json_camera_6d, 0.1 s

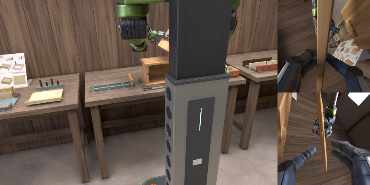R 353 -342 1698, -87 -49 7, 25 -55 -80, 33, tips 0 -25 145, 12 25 147, -12 24 147. L 224 -414 1710, 97 25 4, -18 58 79, 5, tips 0 10 144, 12 -11 147, -12 -11 146. Base. Camera 1489, -5 -91 -41
{"right": {"position": [0.353, -0.342, 1.698], "rotation": [-0.435, 0.671, -0.600, 0.247, -0.552, -0.796], "gripper": 0.033, "thumb": [0.000, -0.025, 0.145], "index": [0.012, 0.025, 0.147], "middle": [-0.012, 0.024, 0.147]}, "left": {"position": [0.224, -0.414, 1.710], "rotation": [-0.181, 0.774, -0.607, -0.181, 0.580, 0.794], "gripper": 0.005, "thumb": [0.000, 0.010, 0.144], "index": [0.012, -0.011, 0.147], "middle": [-0.012, -0.011, 0.146]}, "base": [0.000, 0.000, 0.000]}

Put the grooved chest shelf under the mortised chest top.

{"right": {"position": [0.353, -0.342, 1.697], "rotation": [-0.435, 0.671, -0.600, 0.247, -0.552, -0.796], "gripper": 0.033, "thumb": [0.000, -0.026, 0.145], "index": [0.012, 0.025, 0.147], "middle": [-0.012, 0.024, 0.147]}, "left": {"position": [0.226, -0.413, 1.707], "rotation": [-0.190, 0.773, -0.605, -0.169, 0.582, 0.796], "gripper": 0.000, "thumb": [0.000, -0.018, 0.128], "index": [0.012, 0.014, 0.133], "middle": [-0.012, 0.013, 0.133]}, "base": [0.000, 0.000, 0.000]}
